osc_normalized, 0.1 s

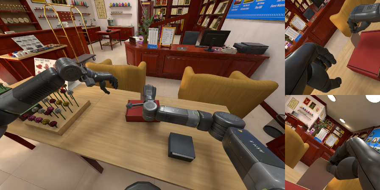R 603 -5 1004, 73 1 -68, 68 -2 73, 0, tips 15 41 124, 21 50 125, 4 51 125, -13 47 122, -27 49 109. L 528 194 1077, 19 -10 -98, -74 63 -21, 34, tips 15 -22 125, 21 -71 125, 4 -71 125, -12 -72 122, -27 -73 109. Base. Head 2 38. Camera 97 5 1400, 77 2 -64, 3 -100 0

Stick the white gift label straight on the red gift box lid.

[0.000, 0.000, -0.007, 0.000, 0.000, 0.000, 1.00, 0.000, 0.000, 0.000, 0.000, 0.000, 0.000, 0.000, 0.000, 0.000, 0.000, 0.000, 0.000, 0.000, 0.000, 0.000, 0.050, 0.002, -0.040, 0.027, 0.027, -0.110, 0.41, -0.006, 0.025, 0.013, 0.006, -0.035, 0.006, 0.000, -0.017, 0.006, 0.000, 0.000, 0.000, 0.000, 0.000, 0.000, 0.000, 0.000, 0.000, 0.000, 0.000]
